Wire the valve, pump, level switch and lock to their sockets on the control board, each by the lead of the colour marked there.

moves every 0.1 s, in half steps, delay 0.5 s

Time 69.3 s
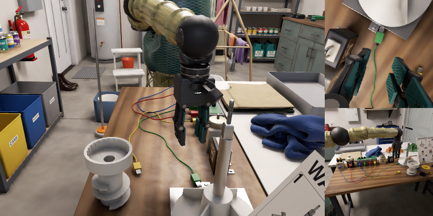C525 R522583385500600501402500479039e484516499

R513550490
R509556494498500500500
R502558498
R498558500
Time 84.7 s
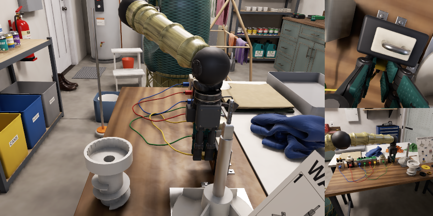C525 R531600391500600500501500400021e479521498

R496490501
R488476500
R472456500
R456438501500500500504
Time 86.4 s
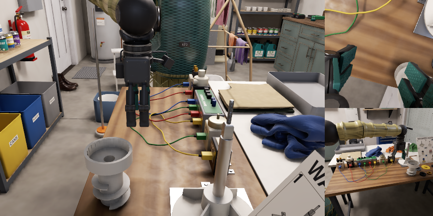C525 R487572392500600500501500400081e447504505

R451488498
R480496499
hold
hold
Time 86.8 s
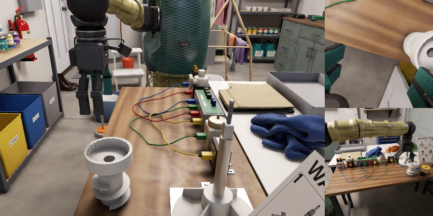C525 R462566391500600500501500400107e437502509

hold
hold
hold
hold
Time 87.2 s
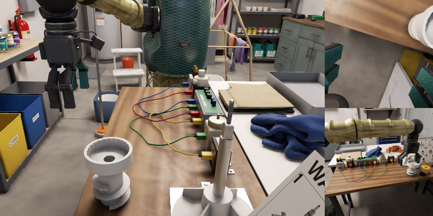C525 R450563391501600500501500400112e433503510

hold
hold
hold
hold
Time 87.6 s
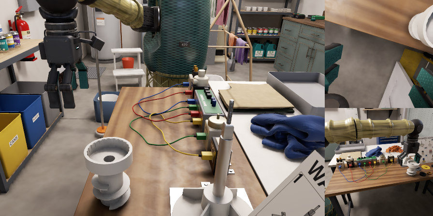C525 R450563391500600500501500400112e433503510

hold
hold
hold
hold
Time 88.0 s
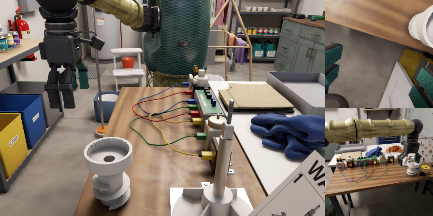C525 R450563391500600500501500400112e433503510

done
